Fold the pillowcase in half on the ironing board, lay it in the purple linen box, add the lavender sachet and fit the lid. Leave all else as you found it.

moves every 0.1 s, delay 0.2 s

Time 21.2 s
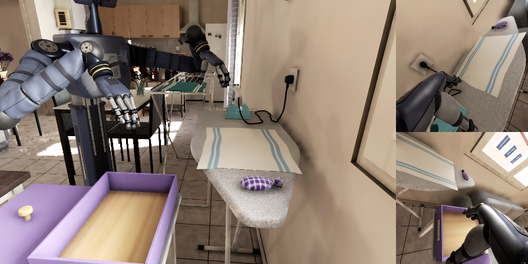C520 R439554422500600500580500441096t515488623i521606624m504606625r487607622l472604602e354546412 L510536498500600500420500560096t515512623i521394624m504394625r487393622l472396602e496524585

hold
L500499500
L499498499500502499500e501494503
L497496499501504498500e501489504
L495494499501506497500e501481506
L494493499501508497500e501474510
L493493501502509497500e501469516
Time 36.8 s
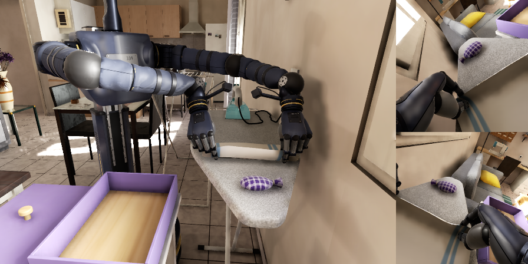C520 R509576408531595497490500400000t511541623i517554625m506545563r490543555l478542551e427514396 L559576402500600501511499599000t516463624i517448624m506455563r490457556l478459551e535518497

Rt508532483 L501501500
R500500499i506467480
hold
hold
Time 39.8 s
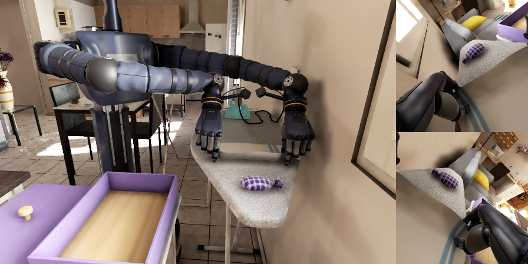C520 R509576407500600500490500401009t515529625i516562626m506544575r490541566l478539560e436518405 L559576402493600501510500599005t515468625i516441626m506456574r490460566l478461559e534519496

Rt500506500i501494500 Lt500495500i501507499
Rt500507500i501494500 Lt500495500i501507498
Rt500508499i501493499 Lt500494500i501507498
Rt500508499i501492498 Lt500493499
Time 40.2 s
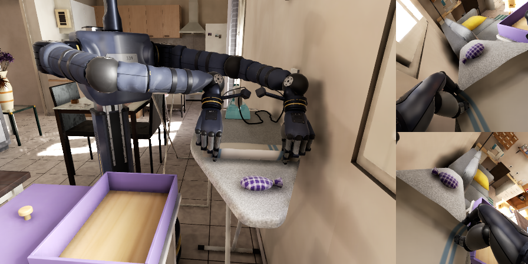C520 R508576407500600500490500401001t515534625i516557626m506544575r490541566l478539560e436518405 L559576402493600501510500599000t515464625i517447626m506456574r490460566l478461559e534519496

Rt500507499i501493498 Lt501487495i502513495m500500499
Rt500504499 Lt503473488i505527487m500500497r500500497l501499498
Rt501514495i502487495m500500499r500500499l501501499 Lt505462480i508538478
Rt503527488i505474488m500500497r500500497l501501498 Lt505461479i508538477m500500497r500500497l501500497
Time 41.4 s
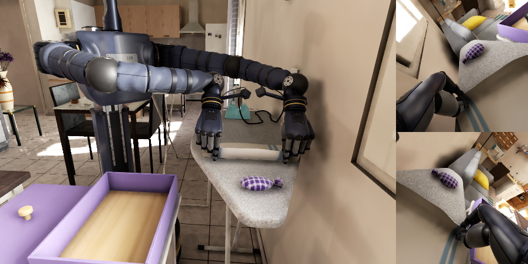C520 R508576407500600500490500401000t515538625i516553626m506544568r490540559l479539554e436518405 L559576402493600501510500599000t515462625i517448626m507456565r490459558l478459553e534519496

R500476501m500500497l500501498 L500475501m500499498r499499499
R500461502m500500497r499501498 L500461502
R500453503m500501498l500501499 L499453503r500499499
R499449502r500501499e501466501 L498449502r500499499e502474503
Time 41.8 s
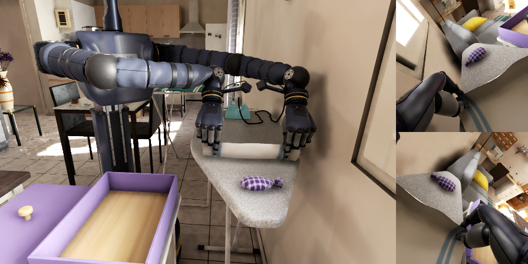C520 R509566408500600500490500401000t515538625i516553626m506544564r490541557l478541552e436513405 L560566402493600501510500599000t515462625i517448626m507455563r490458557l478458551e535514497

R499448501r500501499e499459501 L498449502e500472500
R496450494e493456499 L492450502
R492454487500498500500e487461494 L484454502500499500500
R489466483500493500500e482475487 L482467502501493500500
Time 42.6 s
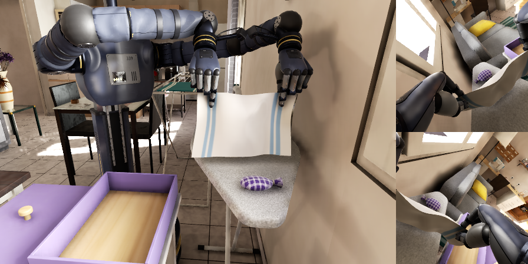C520 R503533400500600500507500400000t515538625i516553626m507545563r490543556l478541551e425489398 L550534404493600500493500600000t515462625i517448626m507455562r490457556l478458551e537496504

R485495473500482500500 L477494500500483500500
R483497471500482500500 L475496499500483500500
R484498471501482500500 L474498499500482500500e496483501
R484499471501483499500 L474499499500482500500e494481497
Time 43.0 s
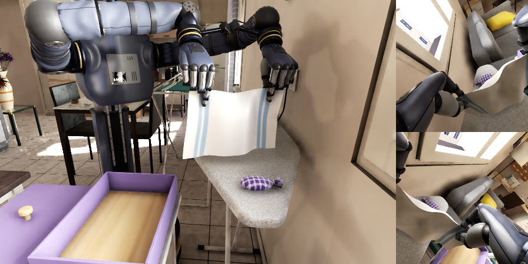C520 R497531388500600500534500406000t515538625i516553626m507545563r490543556l478541551e411490387 L541531404494600498468500595000t514462625i517448626m507455562r490457556l478458551e536490508

R483500472500483499500 L474499499500483500500
R481501474499482500500 L473500499500483500500
R481502475500482500500 L472500499501483500500
R480503475501482500500 L467502499501483501500
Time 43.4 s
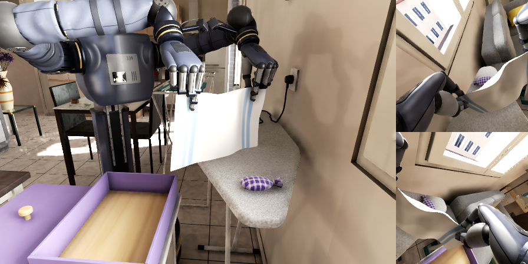C520 R490531376500600500558500419000t515538625i516553626m507545563r490543556l478541551e396493380 L529531403495600496445500583000t514462625i517448626m507455562r490457556l478458551e534483506

R479504477501483501500 L461503498501483502500
R478505479501483502500 L455505497501483503500
R477505480501483503500 L450506497501484503500e480487470
R476507481501484503500 L449508497502485503500e477488468
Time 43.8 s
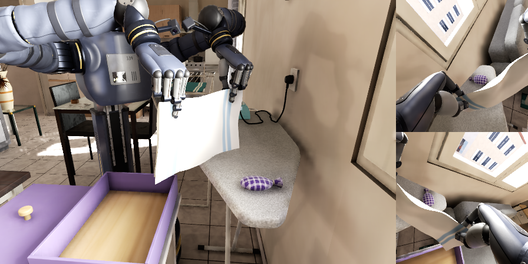C520 R481533366498600501578502437000t515538625i516553626m507545563r490543556l478541551e382498376 L513532403493600496425498566000t514462625i517448626m507455562r490457556l478458551e528479497

R476508482501484503500 L449509496502485503500e475492466
R476509483501484503500 L449510496501485503500e473496465
R475510484502484503500 L449510497501484503500e470498465
R475509485502484503500 L449510497502484503500e468500466
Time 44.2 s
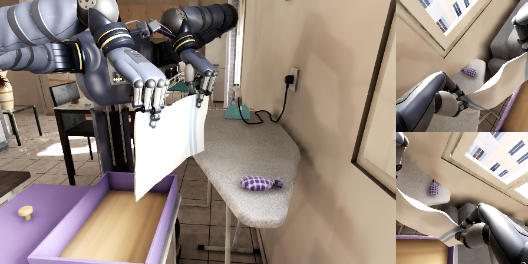C520 R470536358493600502590507458000t516539625i516553626m507545563r490543556l478541551e373501375 L490536401490599495412493548000t514462625i517448626m507455562r490457556l478458551e517475482

R475509485501484503500 L449509496502485503500e466502467
R477509486501485502500 L453509497501486503500e469506470
R479508487501487502500 L458508498501488503500e475515473
R484506491501490502500 L468506498501490502500e482521478
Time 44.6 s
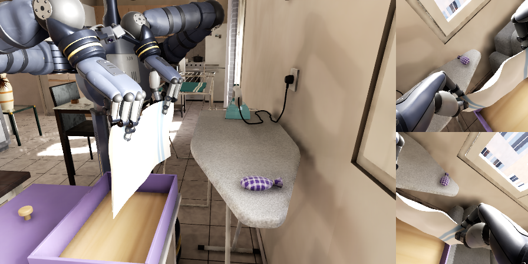C520 R459540352489599502597511480000t516539625i516553626m507545563r490543556l478541551e366505375 L468540400487599495404489526000t514462625i517448626m507455562r490457556l478458551e503476468

R489504494501492502500 L477505498501493502500e487521483
R494502497 L488503500e494513491
R498501499 L496501501500499501500e498506496
hold
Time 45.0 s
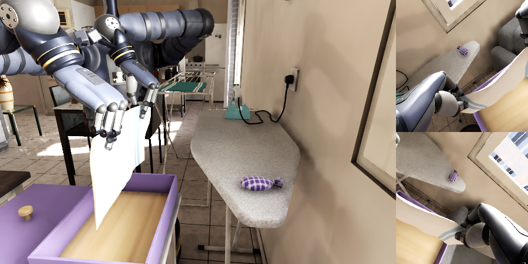C520 R453543349487599502599514492000t516539625i516553626m507545563r490543556l478541551e364506376 L457543399485599495402486515000t513462625i517448626m507455562r490457556l478458551e497483461

L500500500500500500500
hold
L500500500
hold
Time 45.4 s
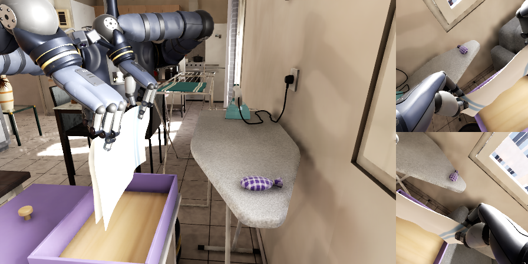C520 R453543349486599502599514492000t516539625i516553626m507545563r490543556l478541551e363506376 L457543399485599495402486515000t513462625i517448626m507455562r490457556l478458551e497484461

hold
R500499501499499500500
hold
R500500500500500500500
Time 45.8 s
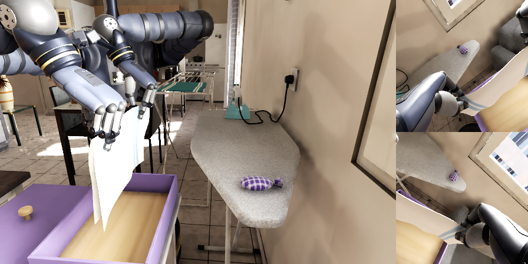C520 R453543349486599501599514492000t516539625i516553626m507545563r490543556l478541551e363506376 L457543399485599495402486515000t513462625i517448626m507455562r490457556l478458551e497484461

hold
R500500500
hold
hold
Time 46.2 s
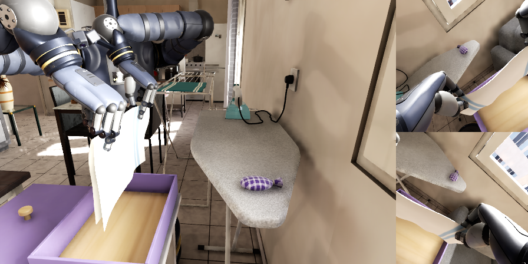C520 R453543349486599501599514492000t516539625i516553626m507545563r490543556l478541551e363506376 L457543399485599495402486515000t513462625i517448626m507455562r490457556l478458551e497484461

hold
hold
hold
hold
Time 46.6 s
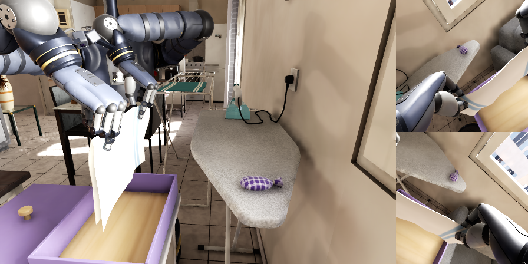C520 R453543349486599501599514492000t516539625i516553626m507545563r490543556l478541551e363506376 L457543399485599495402486515000t513462625i517448626m507455562r490457556l478458551e497484461

hold
hold
hold
hold
hold
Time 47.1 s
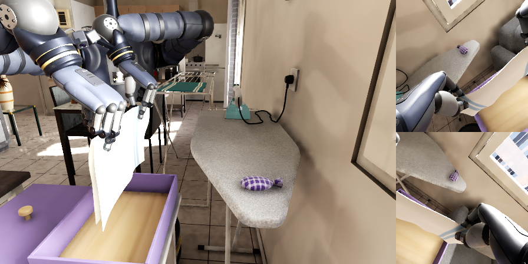C520 R453543349486599501599514492000t516539625i516553626m507545563r490543556l478541551e363506376 L457543399485599495402486515000t513462625i517448626m507455562r490457556l478458551e497484461

hold
R490509501500500503500 L490509501500500502500
R479519501500500506500 L479519502500500505500
R470527501500500508500 L470527502500500508500
R466530502501500509500 L466531502501500509500e493528489
R464533503501500510500 L465533503501500510500e492536488
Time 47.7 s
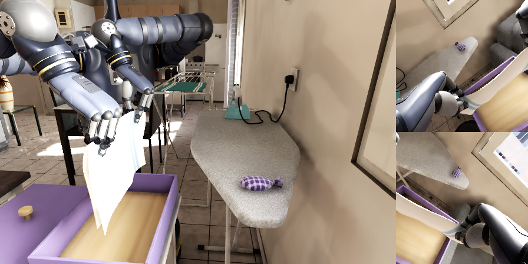C520 R447548349480598501598520492000t516539625i516553626m507545563r490543556l478541551e359508376 L451548400480598495403481515000t513462625i517448626m507455562r490457556l478458551e495489458

R465533502500500509500 L466533503500499510500
R467533502500499508500 L467532504500499508500e490534492
R471532502500499506500 L471532503500500505500e487536492
R481533501e491506503 L482533502501499503500e490535495
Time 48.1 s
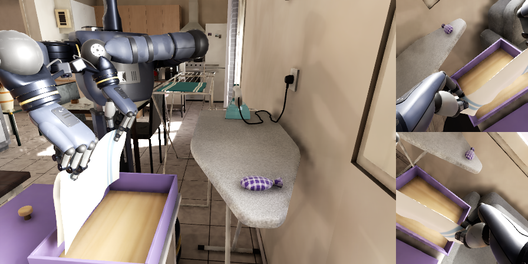C520 R431562350467595502594533492000t516539625i516553626m507545563r490543556l478541551e350512378 L435562401466594495407467514000t513462625i517448626m507455562r490457556l478458551e491504453

R496532500 L497533501501498501500e497533500
R519524499500501497500 L519525499500498497500e508522505
R538516498500500494500 L538516498500498494500e517516509
R545513497499500492500 L546513498500497492500e520514511
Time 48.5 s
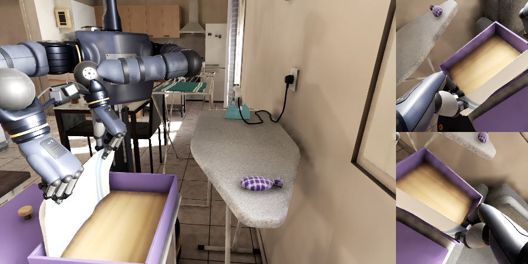C520 R425576350464593502593536493000t516539625i516553626m507545563r490543556l478541551e349515379 L429577402464593496407464512000t513463625i517448626m507455562r490457556l478458551e489517453

R543517498499500491500 L545517498500498491500e516512509
R538522497499500489500 L539522497500499489500e510520509
R533527497499500488500 L533527497500499488500e504529509
R526531498499500488500 L527532498499499488500e499529507
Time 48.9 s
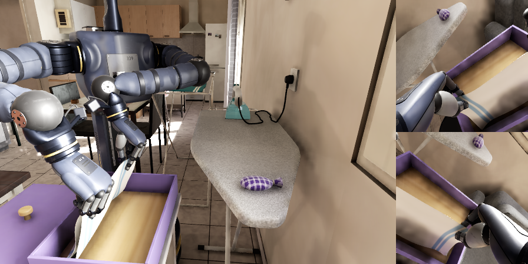C520 R445584349476597502597524493000t516539625i516553626m507545563r490543556l478541551e361521377 L449584400475597495403476509000t513462625i517448626m507455562r490457556l478458551e496524457

R521534499499500489500 L522534499499499488500e495530507
R515533500499500490500 L516533499499499491500e492531507
R511531500499500492500 L511531499499500493500e491531508
R507527500499500494500 L508528500499500494500e490528508
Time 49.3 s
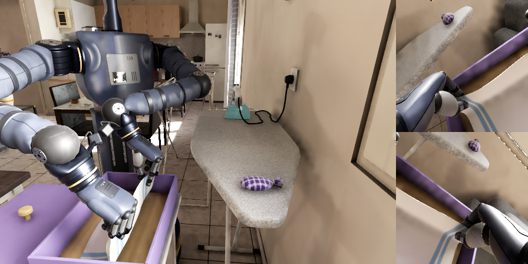C520 R456598348492600501599508493000t516539625i516553626m507545563r490543556l478541551e366530378 L461598399492599494401492508000t513462625i517448626m507455562r490457556l478458551e494537460

R505523500499500496500 L505523500499500495500e491522507
R503513500 L502513500e494512504
Le498504501
L500500500
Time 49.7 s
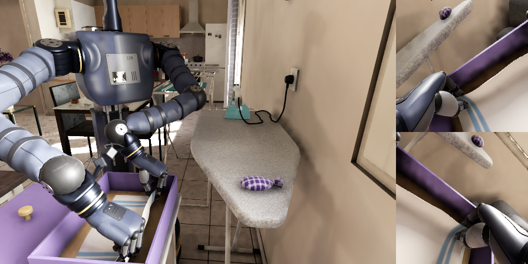C520 R460609348499600500600501493000t516539625i516553626m507545563r490543556l478541551e368536380 L464609399500600493400500508000t513462625i517448626m507455562r490457556l478458551e491546463

hold
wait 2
R500499500t504536481i508464480r500501500 L500499500t506463481i507536479
R499498501t502522490i504479490m500499503r500500503l500499501 L499498500t504478490i504521490m500501504r500501502l501501502
R499498501t500497498i500504498m500499506r500499504l500499503 L499498500t502502498i500496499m500500507r500501503l501501503
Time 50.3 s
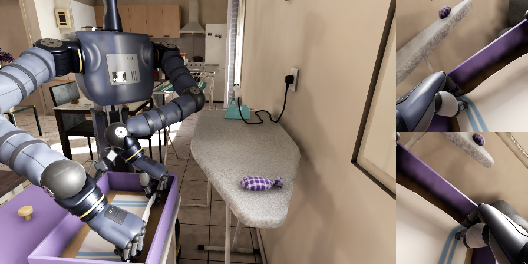C520 R460609348500600500600500493000t516539625i516553626m507545563r490543556l478541551e368536380 L464609399500600493400500508000t513462625i517448626m507455562r490457556l478458551e491546463

R499498501t499484499i498520500m500498508r500499506l500499505 L498498500t501516500i498481500m500501510r500501506l501502507
R500497501500501499500t499481500i499520499m499499508r500499504l501499504 L498497500t501518500i498478499r500501505l501502506
R500497500 L499497500t501514501m500501504
R499498500t500494501i500504500m500500502r500500502l500500502 L499498500i500494500m500500502r500500502l500500502
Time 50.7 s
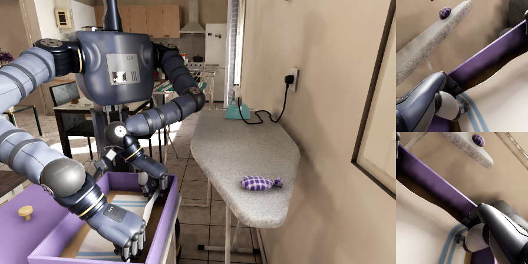C520 R460608348500600500600500492015t515527624i515569626m506543571r490542562l478540556e367535380 L463608399500600493400500508015t515474624i515433625m507457572r490459562l479461557e491546463

R499496501t500499500m500501501r500500502l500500502 L499496501t500501500i500500501r500500502
R500486501t500501500r500500502 L499486501t500499500r500500502l500500501
R500474500i500499500r500500502l501500502 L500474500
R498465500 L499465500501503500500r500501501
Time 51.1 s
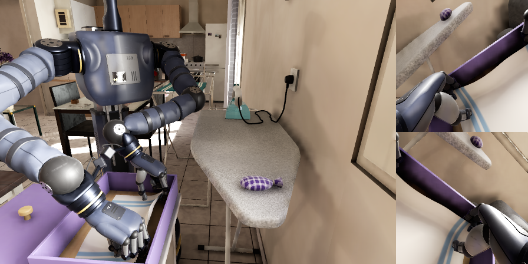C520 R459605348501600500600499492023t515521624i515573626m506544574r490541564l478540558e365534379 L463605399500600493400500508023t515479625i515427626m507457574r490459565l479461559e491545463

R496461501500502500500r500499501 L497461501502506500500r500501501
R494462501501504500500l500499501 L494463501503510500500e509478495
R492464500501505500500r500499501 L492465500503514499500e508476494
R492468500500505500500e488482498 L492468500503514499500e507473494
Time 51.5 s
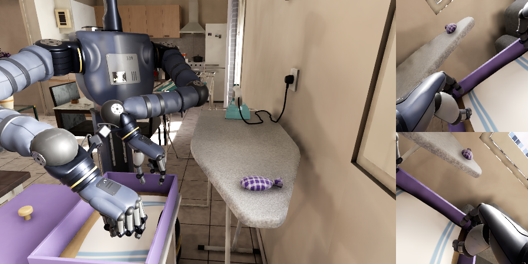C520 R458589349501600500599499489022t515521624i515573625m506544574r490541565l479539559e361527378 L462589399499600495401500517022t515479625i515427626m507457574r490460566l479461559e495538461

R493472501500504500500 L493472501503513499500e507471495
R494478501500503501500 L495478501502510500500e506477497
R496485500 L496485501502507500500
R498492500501501500500 L498492500501504500500
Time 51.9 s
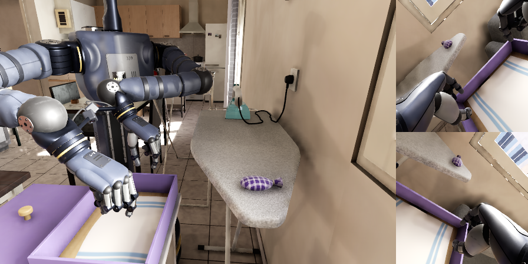C520 R454577349500600499598500482022t515521624i515573625m506544574r490540566l479539560e356521378 L459577399500600499406500535022t515479625i515427626m507457574r490460566l479461559e498526459

hold
hold
hold
hold
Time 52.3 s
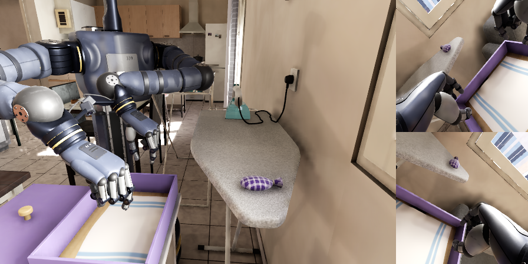C520 R454575349500600500598500482022t515521624i515573625m506544574r490540566l479539560e355520378 L458575399500600500408500538022t515479625i515427626m507457574r490460566l479461559e498525459

Lt500504500i500495500m499500504r500500501
Lt499514501i500485501m499498519r500501514l500501504
Lt500525500i501475500m498478541r498489539l501500526
Lt500528498i504477499m497445544r497456553l497476546
Lt500520497i503483497m498448528r496440539l492441538
Lt500510498i505492498m500465508r500451515l492438515
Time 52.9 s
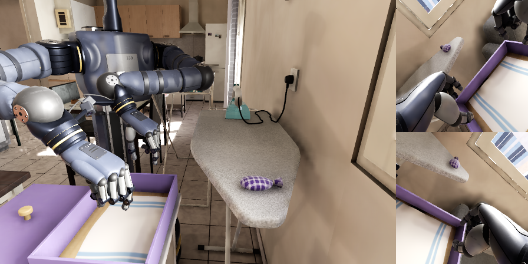C520 R454575349500600500598500482022t515521624i515573625m506544574r490540566l479539560e355520378 L458575399500600500408500538057t515497625i515406627m505446608r489457596l480464577e498525459

Lm501483500r501475501l496464498
Lr501487498l500488495
Ll501495497
Rt500499500i500501500m500500501
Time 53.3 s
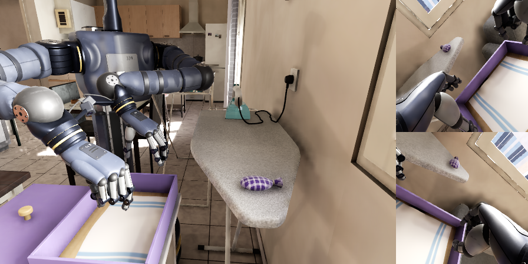C520 R454575349500600500598500482022t515521624i515573625m506544574r490540566l479539560e355520378 L458575399500600500408500538096t515512623i521396625m504397625r488398623l471400605e498525459

Rt500492502i500509502m500501512r500499505l501500501
Rt500480502i501517502m499509532r499501525l501497512
Rt500473499i502526499m497538546r496527550l499510537
Rt500476496i504520497m497559536r497558548l493542546
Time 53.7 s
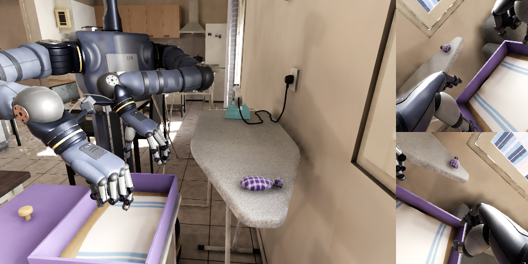C520 R454575349500600500598500482030t515516626i515579627m506543582r490539570l479538561e355520378 L458575399500600500408500538096t515512623i521396625m504394625r488393622l473398604e498525459

Rt500485497i504514497m499551517r499558527l492563528
Ri504506498m500526502r501540504l495550505
Rm501509499r501517498l499526493
Rl500510495
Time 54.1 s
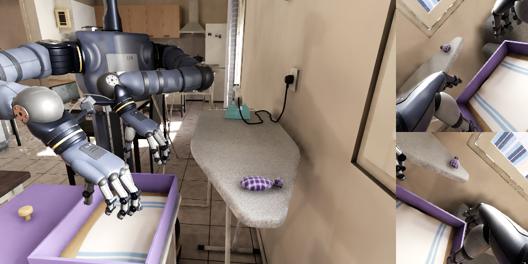C520 R454575349500600500598500482096t515488623i520602625m503602626r487595623l472588609e355520378 L458575399500600500408500538096t515512623i521396625m504394625r488393622l473398604e498525459

Ri500503499
hold
R498500501t500509501i500498500m500495500r500496500l500498501 L501499499500501500500t500491501i500503500m500504500r500504500l499504502
R489499505500501500500t500517501i500489500m500487500r500488500l500492504 L510494496500505500500t500490501i500511500m500512500r500512500l499505503
